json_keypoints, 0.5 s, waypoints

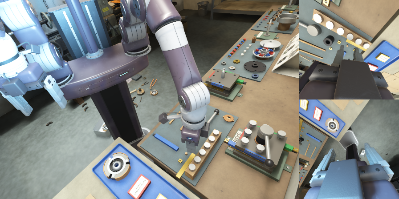R 330 -208 330, 0 0 -100, -34 -94 0, 94. L 535 151 96, -1 0 -100, 65 -76 -1, 32. Base. Camera 790 -48 613, -71 23 -67, 45 88 -16
{"right": {"points": [329.6, -207.8, 449.6, 349.0, -154.2, 329.6, 310.2, -261.4, 329.6]}, "left": {"points": [535.9, 150.7, 215.7, 552.0, 131.2, 95.5, 518.1, 170.8, 95.9]}, "base": [0.0, 0.0, 0.000]}

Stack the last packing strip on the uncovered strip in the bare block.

{"right": {"points": [330.1, -209.0, 449.4, 349.4, -155.3, 329.4, 310.6, -262.5, 329.3]}, "left": {"points": [566.7, 68.7, 203.6, 591.4, 74.0, 83.5, 540.1, 65.4, 83.8]}, "base": [0.1, 0.0, 0.000]}
